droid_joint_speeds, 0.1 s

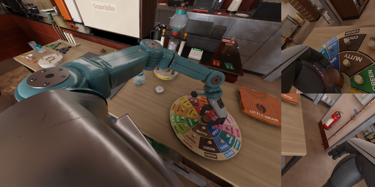R joints -5 49 49 139 55 -109 27, 328 -460 202, 0 0 -100, 94 -34 0, 96, tips 15 -12 123, 21 106 124, 4 106 125. L joints 89 19 -101 73 116 -48 -51, 511 4 59, -1 0 -100, 3 100 0, 36, tips 14 -21 124, 24 -71 125, 6 -71 125. Torso joints 313. Base. Head 52 52. Camera 113 59 522, 39 49 -78, 78 -62 0

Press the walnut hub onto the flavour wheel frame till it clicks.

[0.00, 0.00, 0.00, 0.00, 0.00, 0.00, 0.00, 0.00, 0.000, 0.000, 0.000, 0.000, 0.000, 0.000, 0.000, 0.000, 0.000, -0.01, 0.02, 0.00, 0.01, 0.00, 0.01, -0.01, 0.79, 0.000, 0.000, 0.000, 0.000, 0.000, 0.000, 0.000, 0.000, 0.000, 0.000, 0.000, 0.000, 0.00, 0.00, 0.00]
